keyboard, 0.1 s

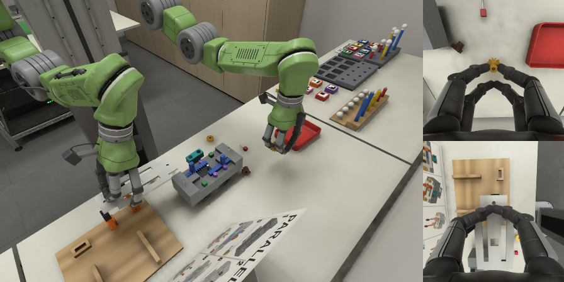R -235 436 300, -25 94 -22, -66 0 75, 0, tips 18 -6 144, 18 4 145, -18 46 147, -18 -44 146. L 170 492 479, 1 100 -1, 79 0 61, 10, tips 18 13 146, 18 -13 146, -18 -4 147, -18 7 147. Base. Camera 582, -4 69 72, 100 6 0

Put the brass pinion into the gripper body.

L> a14 r17 s2 e1 x10
